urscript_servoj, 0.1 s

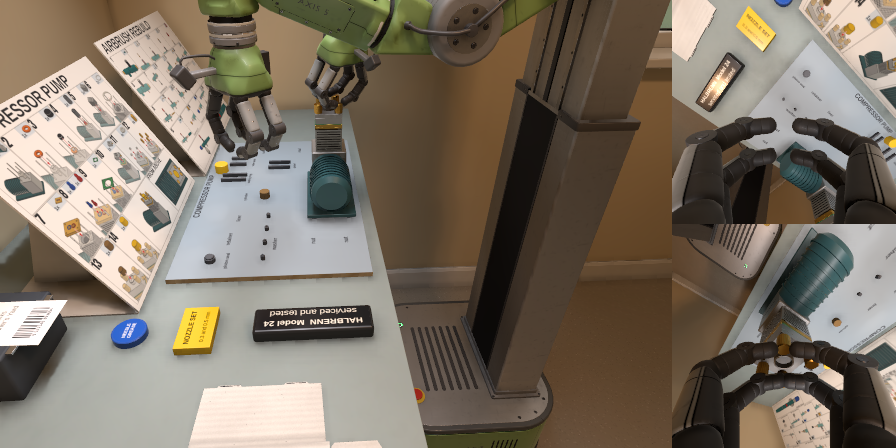R joints -45 -32 62 81 103 147 122, 354 -19 998, 17 -22 -96, 79 61 0, 10, tips 19 -13 131, 18 13 131, -18 5 129, -18 -6 130. L joints 6 -11 58 66 120 148 -116, 490 240 1011, 0 0 -100, 65 -76 0, 15, tips 19 15 131, 18 -16 131, -18 -15 130, -18 15 130. Torso joints 846. Base. Camera 390 846 1278, -4 -83 -55, -100 5 0
servoj([-0.7918, -0.5509, 1.0810, 1.4135, 1.7963, 2.5712, 2.1254]) # right
rq_move(235) # right
set_thumb([0.019, -0.013, 0.131]) # right
set_index([0.018, 0.013, 0.131]) # right
set_middle([-0.018, 0.005, 0.129]) # right
set_ring([-0.018, -0.006, 0.130]) # right
servoj([0.0994, -0.1890, 1.0046, 1.1550, 2.0863, 2.5879, -2.0196]) # left
rq_move(225) # left
set_thumb([0.019, 0.015, 0.131]) # left
set_index([0.018, -0.016, 0.131]) # left
set_middle([-0.018, -0.015, 0.130]) # left
set_ring([-0.018, 0.015, 0.130]) # left
set_torso([0.846])
set_base([0.000, 0.000, 0.0000])

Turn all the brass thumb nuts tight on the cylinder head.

servoj([-0.7875, -0.5550, 1.0944, 1.4078, 1.7892, 2.5797, 2.1121]) # right
rq_move(229) # right
set_thumb([0.019, -0.015, 0.131]) # right
set_index([0.018, 0.015, 0.131]) # right
set_middle([-0.018, 0.007, 0.129]) # right
set_base([0.000, 0.000, -0.0001])
